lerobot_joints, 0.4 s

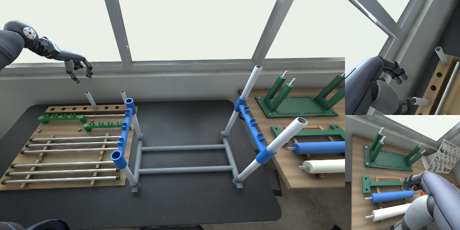R joints 99 97 -67 130 -103 96 -124, 380 -440 344, 0 0 -100, 88 -48 0, 96, tips 15 -12 123, 21 106 124, 4 106 125, -13 107 122, -28 104 102. L joints 93 63 -87 68 101 -64 -23, 628 451 242, -4 4 -100, -90 43 5, 37, tips 15 -20 124, 24 -73 126, 6 -73 126, -10 -40 66, -22 -39 59. Torso joints 641. Base. Head 6 49. Camera 128 8 609, 66 6 -75, 10 -100 0
{"right_j1.pos": 98.5, "right_j2.pos": 97.2, "right_j3.pos": -67.3, "right_j4.pos": 129.6, "right_j5.pos": -103.0, "right_j6.pos": 95.8, "right_j7.pos": -123.6, "right_grip.pos": 100, "right_thumb_x.pos": 14.9, "right_thumb_y.pos": -12.0, "right_thumb_z.pos": 123.1, "right_index_x.pos": 21.1, "right_index_y.pos": 105.6, "right_index_z.pos": 124.2, "right_middle_x.pos": 4.0, "right_middle_y.pos": 106.3, "right_middle_z.pos": 125.3, "right_ring_x.pos": -12.5, "right_ring_y.pos": 106.7, "right_ring_z.pos": 121.6, "right_little_x.pos": -28.1, "right_little_y.pos": 104.4, "right_little_z.pos": 102.2, "left_j1.pos": 93.4, "left_j2.pos": 62.6, "left_j3.pos": -87.4, "left_j4.pos": 67.6, "left_j5.pos": 101.1, "left_j6.pos": -63.8, "left_j7.pos": -22.9, "left_grip.pos": 39, "left_thumb_x.pos": 15.2, "left_thumb_y.pos": -20.4, "left_thumb_z.pos": 124.5, "left_index_x.pos": 23.7, "left_index_y.pos": -72.8, "left_index_z.pos": 125.5, "left_middle_x.pos": 5.8, "left_middle_y.pos": -72.6, "left_middle_z.pos": 125.6, "left_ring_x.pos": -9.7, "left_ring_y.pos": -39.8, "left_ring_z.pos": 65.7, "left_little_x.pos": -21.5, "left_little_y.pos": -38.9, "left_little_z.pos": 59.4, "t1.pos": 640.5, "forward.pos": 0.0, "left.pos": 0.0, "turn_left.pos": 0.0, "pan.pos": 5.6, "tilt.pos": 48.8}

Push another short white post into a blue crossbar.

{"right_j1.pos": 98.4, "right_j2.pos": 97.3, "right_j3.pos": -67.4, "right_j4.pos": 129.7, "right_j5.pos": -103.1, "right_j6.pos": 95.6, "right_j7.pos": -123.5, "right_grip.pos": 100, "right_thumb_x.pos": 14.9, "right_thumb_y.pos": -12.0, "right_thumb_z.pos": 123.1, "right_index_x.pos": 21.1, "right_index_y.pos": 105.6, "right_index_z.pos": 124.3, "right_middle_x.pos": 3.9, "right_middle_y.pos": 106.3, "right_middle_z.pos": 125.3, "right_ring_x.pos": -12.6, "right_ring_y.pos": 106.7, "right_ring_z.pos": 121.6, "right_little_x.pos": -28.2, "right_little_y.pos": 104.3, "right_little_z.pos": 102.2, "left_j1.pos": 88.2, "left_j2.pos": 62.0, "left_j3.pos": -89.5, "left_j4.pos": 62.4, "left_j5.pos": 103.2, "left_j6.pos": -57.0, "left_j7.pos": -26.5, "left_grip.pos": 39, "left_thumb_x.pos": 15.3, "left_thumb_y.pos": -20.4, "left_thumb_z.pos": 124.5, "left_index_x.pos": 23.7, "left_index_y.pos": -72.4, "left_index_z.pos": 125.7, "left_middle_x.pos": 5.8, "left_middle_y.pos": -72.2, "left_middle_z.pos": 125.4, "left_ring_x.pos": -9.7, "left_ring_y.pos": -39.8, "left_ring_z.pos": 65.8, "left_little_x.pos": -21.2, "left_little_y.pos": -38.9, "left_little_z.pos": 59.0, "t1.pos": 641.6, "forward.pos": 0.0, "left.pos": 0.0, "turn_left.pos": 0.0, "pan.pos": 5.7, "tilt.pos": 48.7}
